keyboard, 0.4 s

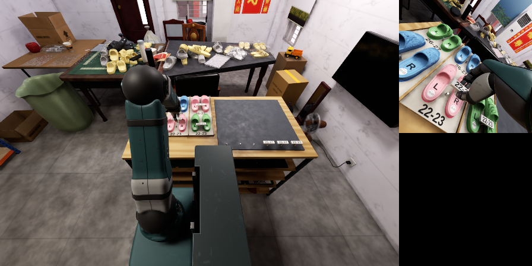R -149 643 665, 0 100 1, -2 -1 100, 15, tips 15 31 124, 21 61 125, 5 61 125. Base. Head -90 50. Camera 746, 0 77 64, 100 0 0

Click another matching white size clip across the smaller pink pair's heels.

> a9 f10 s1 j1 x15
